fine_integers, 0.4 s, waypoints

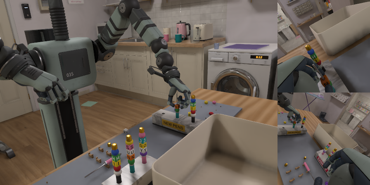R 470 -274 221, -14 32 -94, 91 42 0, 14, tips 14 21 90, 14 57 92, 5 37 62, -8 34 55. L 600 105 90, 5 -40 -92, -100 -4 -3, 14, tips 14 -21 90, 14 -58 92, 5 -36 62, -8 -34 55. Base. Camera 1002 -510 410, -66 68 -32, 74 67 -8
46993,-27402,22087,-15273,-23840,-2763,1374,1428,2081,9035,1414,5748,9166,510,3683,6194,-813,3393,5535,60036,10488,9006,20446,-19774,4619,1354,1390,-2084,9029,1411,-5753,9189,540,-3644,6188,-808,-3381,5489,0,0,0

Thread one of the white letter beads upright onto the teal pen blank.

47016,-27398,22078,-15275,-23842,-2762,1384,1469,2148,9064,1434,5670,9080,509,3705,6255,-813,3413,5491,59538,10015,14534,20446,-19773,4620,1375,1399,-2006,9020,1391,-5742,9190,541,-3650,6225,-808,-3372,5528,1,12,1
